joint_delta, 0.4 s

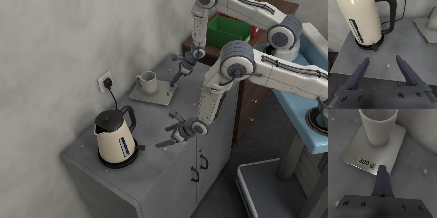R joints 42 69 108 145 31 3, 689 -454 38, 55 -9 -83, -16 -99 0, 0. L joints -18 61 108 156 36 9, 796 -39 123, 57 -43 -70, -58 -82 3, 80. Torso joints 842. Camera 843 764 1128, -5 -69 -72, -98 16 -8

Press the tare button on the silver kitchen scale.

R497514488510504492501 L500500499499499501500
